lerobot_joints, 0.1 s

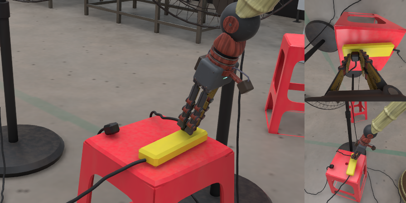R joints -2 41 40 66 -3 13 5, 769 20 526, 35 0 -94, 1 100 0, 29. Torso joints 13. Camera 211 810 962, 61 -70 -38, -74 -67 5
{"j1.pos": -1.7, "j2.pos": 40.6, "j3.pos": 40.0, "j4.pos": 65.6, "j5.pos": -2.7, "j6.pos": 13.1, "j7.pos": 4.6, "grip.pos": 22, "t1.pos": 13.3}

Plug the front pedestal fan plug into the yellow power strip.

{"j1.pos": -1.7, "j2.pos": 41.4, "j3.pos": 40.0, "j4.pos": 65.1, "j5.pos": -2.6, "j6.pos": 12.9, "j7.pos": 4.6, "grip.pos": 0, "t1.pos": 13.3}
